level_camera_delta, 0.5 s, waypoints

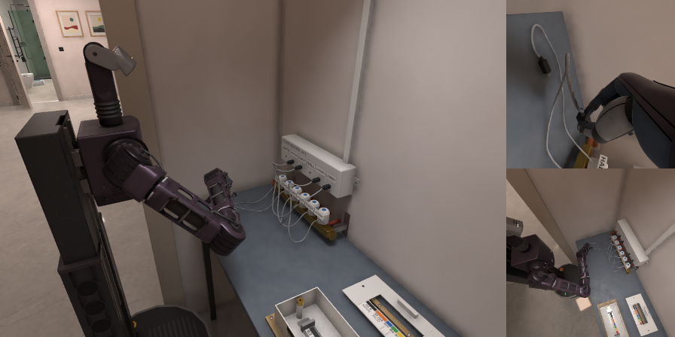R -98 618 1029, 56 76 33, -50 0 86, 2, tips 13 29 103, 13 51 104, 6 38 53, -8 34 48, -18 35 43. Base. Camera 746, -1 44 90, 100 2 0

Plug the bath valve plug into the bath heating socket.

R565412557500501500498t501511496i502489496m500499501r500501499l501499500 B500500500
